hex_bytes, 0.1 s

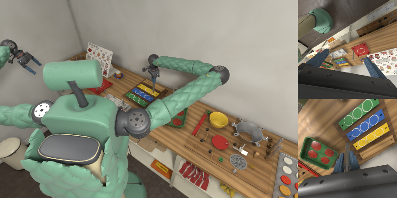R 32 845 1079, 1 100 0, -46 1 89, 17. L -874 675 1037, 42 90 6, -16 0 99, 110. Base. Camera 1098, -1 70 71, 100 1 0

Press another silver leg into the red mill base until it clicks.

89E90880D8097F07F6FFF800800800800800800000800800800
